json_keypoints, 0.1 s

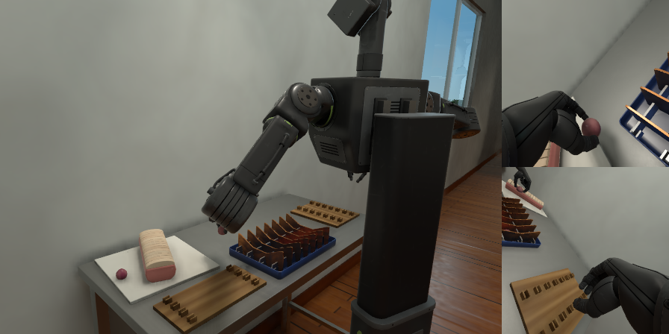R 437 -370 191, 18 19 -97, 68 68 26, 15, tips 13 26 105, 18 54 105, 4 53 105, -11 54 102, -24 55 91. L 340 303 117, 0 0 -100, -99 -14 0, 16, tips 12 -20 104, 13 -60 106, 6 -38 54, -8 -35 49, -18 -35 44. Base. Camera -632 696 572, 87 -44 -23, -45 -89 2
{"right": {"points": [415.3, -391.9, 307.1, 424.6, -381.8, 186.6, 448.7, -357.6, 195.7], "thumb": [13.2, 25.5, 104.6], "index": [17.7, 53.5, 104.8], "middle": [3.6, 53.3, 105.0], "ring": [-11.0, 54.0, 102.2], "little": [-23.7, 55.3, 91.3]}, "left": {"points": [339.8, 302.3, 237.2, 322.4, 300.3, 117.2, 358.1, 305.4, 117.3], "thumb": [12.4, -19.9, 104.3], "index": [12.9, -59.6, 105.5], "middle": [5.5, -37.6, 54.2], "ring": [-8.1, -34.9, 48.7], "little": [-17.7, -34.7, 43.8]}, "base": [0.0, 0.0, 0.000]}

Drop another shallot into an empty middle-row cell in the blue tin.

{"right": {"points": [415.3, -391.9, 307.1, 424.7, -381.7, 186.6, 448.7, -357.6, 195.7], "thumb": [13.2, 25.3, 104.6], "index": [17.8, 53.5, 104.9], "middle": [3.6, 53.4, 105.0], "ring": [-11.0, 54.2, 102.3], "little": [-23.6, 55.3, 91.2]}, "left": {"points": [319.6, 234.9, 235.9, 308.9, 234.5, 115.9, 329.8, 234.8, 115.9], "thumb": [12.7, -27.7, 102.6], "index": [13.7, -51.4, 104.1], "middle": [5.5, -37.1, 54.5], "ring": [-8.3, -34.6, 49.0], "little": [-17.2, -34.3, 44.0]}, "base": [0.0, -0.1, 0.000]}
